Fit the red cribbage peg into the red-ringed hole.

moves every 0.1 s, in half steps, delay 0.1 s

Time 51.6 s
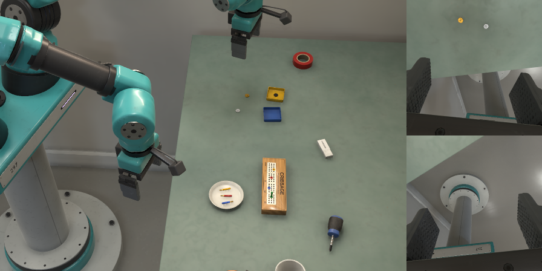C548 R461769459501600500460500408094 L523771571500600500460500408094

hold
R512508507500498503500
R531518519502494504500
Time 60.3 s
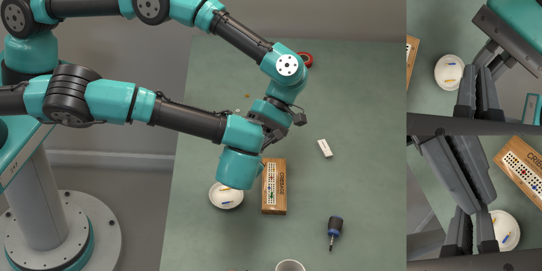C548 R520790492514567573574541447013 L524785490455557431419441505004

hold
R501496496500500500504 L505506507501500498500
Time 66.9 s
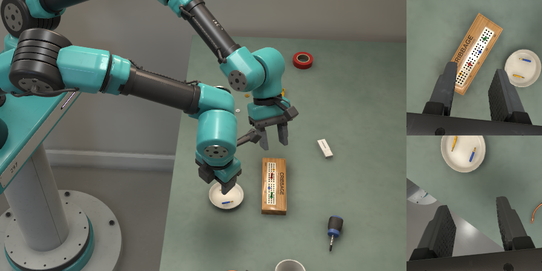C548 R503787471504598517571510430050 L537790499514587452404500471040

hold
hold
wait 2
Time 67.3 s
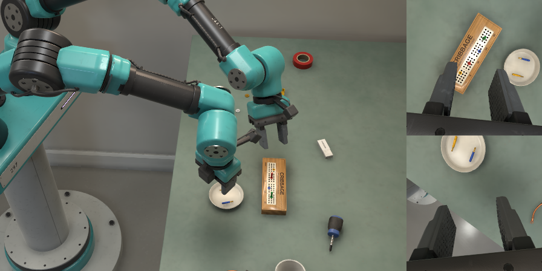C548 R503787471504598517571510430050 L537790499514587452404500471040

L502502501
hold
hold
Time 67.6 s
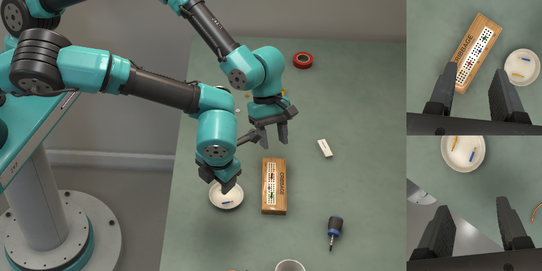C548 R503787471504598517571510430050 L537790499514587452404500471040

hold
hold
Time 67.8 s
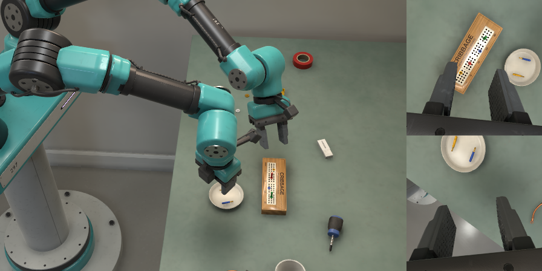C548 R503787471504598517571510430050 L537790499514587452404500471040

hold
hold
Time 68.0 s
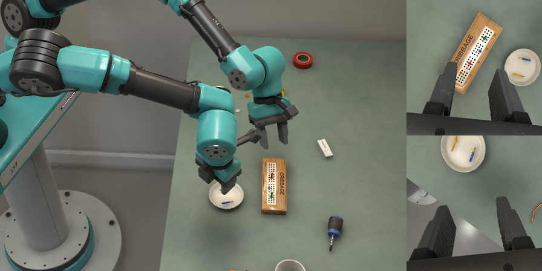C548 R503787471504598517571510430050 L537790499514587452404500471040

hold
hold
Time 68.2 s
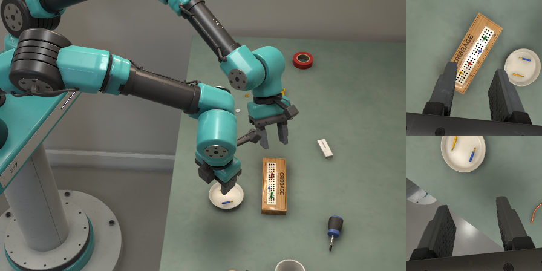C548 R503787471504598517571510430050 L537790499514587452404500471040

hold
